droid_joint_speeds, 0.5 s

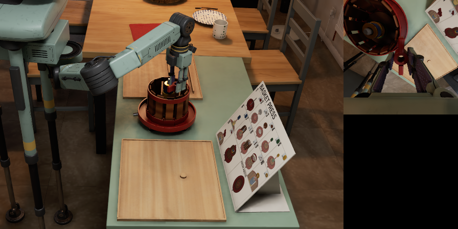R joints 62 116 -70 106 -60 100 3, 648 -9 243, 0 -1 -100, 75 -66 1, 32. Torso joints 584. Base. Camera 650 -1496 1187, -1 81 -59, 100 6 7

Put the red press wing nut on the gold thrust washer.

[-0.37, -0.05, 0.10, 0.11, 0.01, 0.05, 0.51, 0.84, 0.000, 0.000, 0.000, 0.000]
